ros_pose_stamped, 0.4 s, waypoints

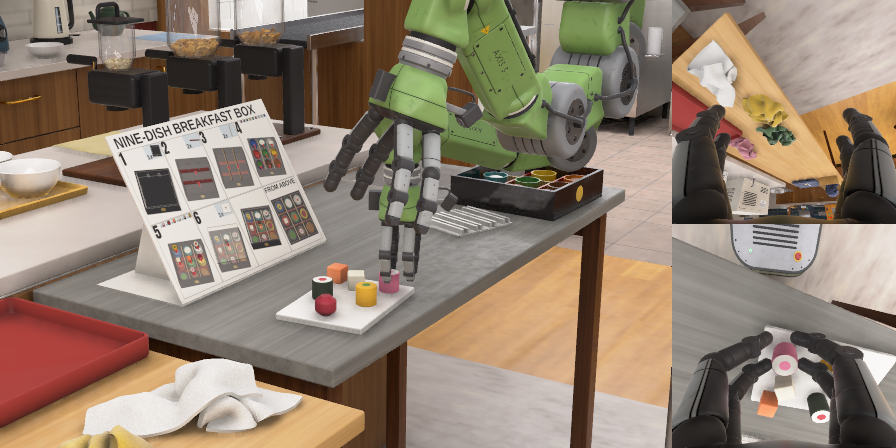R 375 76 47, 0 0 -100, -13 99 0, 18, tips 18 -19 145, 18 15 144, -18 23 146, -18 -22 146. L 254 634 322, 27 26 -93, -69 72 0, 126, tips 18 74 147, 18 -74 147, -18 -74 147, -18 74 147. Base. Camera -78 1765 642, 30 -91 -28, -95 -32 0
right_pose: {position: {x: 0.3754, y: 0.0756, z: 0.0473}, orientation: {x: -0.064, y: 0.998, z: 0.000, w: 0.002}}
right_gripper: {position: 0.0183}
right_thumb: {thumb_x: 0.0184, thumb_y: -0.0193, thumb_z: 0.1447}
right_index: {index_x: 0.0184, index_y: 0.0150, index_z: 0.1440}
right_middle: {middle_x: -0.0184, middle_y: 0.0234, middle_z: 0.1463}
right_ring: {ring_x: -0.0184, ring_y: -0.0221, ring_z: 0.1463}
left_pose: {position: {x: 0.2544, y: 0.6336, z: 0.3217}, orientation: {x: -0.368, y: 0.910, z: 0.071, w: 0.178}}
left_gripper: {position: 0.1261}
left_thumb: {thumb_x: 0.0184, thumb_y: 0.0740, thumb_z: 0.1466}
left_index: {index_x: 0.0184, index_y: -0.0741, index_z: 0.1465}
left_middle: {middle_x: -0.0184, middle_y: -0.0741, middle_z: 0.1465}
left_ring: {ring_x: -0.0184, ring_y: 0.0741, ring_z: 0.1465}
base: {forward: 0.0000, left: 0.0000, turn_left: 0.000}

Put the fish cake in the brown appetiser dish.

right_pose: {position: {x: 0.3755, y: 0.0755, z: 0.0495}, orientation: {x: -0.064, y: 0.998, z: 0.000, w: 0.002}}
right_gripper: {position: 0.0240}
right_thumb: {thumb_x: 0.0184, thumb_y: -0.0206, thumb_z: 0.1468}
right_index: {index_x: 0.0184, index_y: 0.0210, index_z: 0.1469}
right_middle: {middle_x: -0.0184, middle_y: 0.0199, middle_z: 0.1463}
right_ring: {ring_x: -0.0184, ring_y: -0.0203, ring_z: 0.1464}
left_pose: {position: {x: 0.2544, y: 0.6337, z: 0.3216}, orientation: {x: -0.368, y: 0.910, z: 0.071, w: 0.178}}
base: {forward: 0.0000, left: -0.0001, turn_left: 0.000}
